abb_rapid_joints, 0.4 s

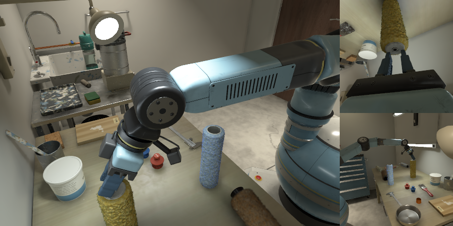R joints -78 63 -60 54 47 54 9, 742 761 250, 46 23 -86, -45 89 0, 27. Camera 522 1000 605, 27 -81 -53, -95 -30 -2
MoveAbsJ [-78.2,63.2,-60.4,53.6,46.8,54.4,8.6], vmax, fine, tool0;
g_MoveTo 26.9;

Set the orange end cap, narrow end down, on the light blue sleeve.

MoveAbsJ [-80.9,60.4,-65.1,61.5,48.6,54.1,25.3], vmax, fine, tool0;
g_MoveTo 66.9;
